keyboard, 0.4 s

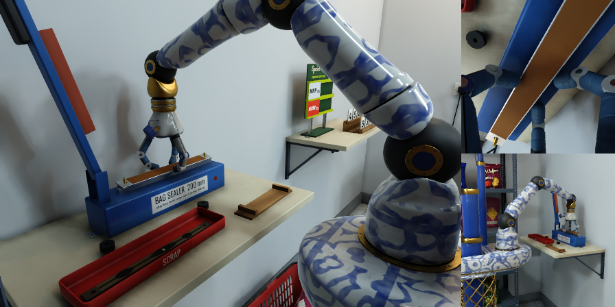R -163 258 733, 0 100 -1, -77 1 64, 43, tips 0 -32 133, 25 15 134, -25 15 133. Base. Camera 1194, 0 29 96, 100 1 0

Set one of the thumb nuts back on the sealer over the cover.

> r8 z9 thumb 0 -1 0
